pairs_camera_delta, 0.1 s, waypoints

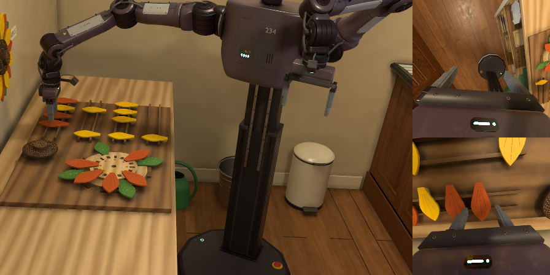R -590 -91 1983, -10 88 46, 7 47 -88, 62. L 275 -87 1428, -10 88 46, -92 -25 29, 110. Base. Camera 980, 10 -88 -46

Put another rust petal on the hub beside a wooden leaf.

R: position x=-3 y=+28 z=+15 rotation rx=-0.1 ry=-0.1 rz=+0.0 | L: position x=+0 y=+0 z=+0 rotation rx=+0.0 ry=+0.0 rz=+0.1 | base forward=+0 left=+0 turn_left=+0.0
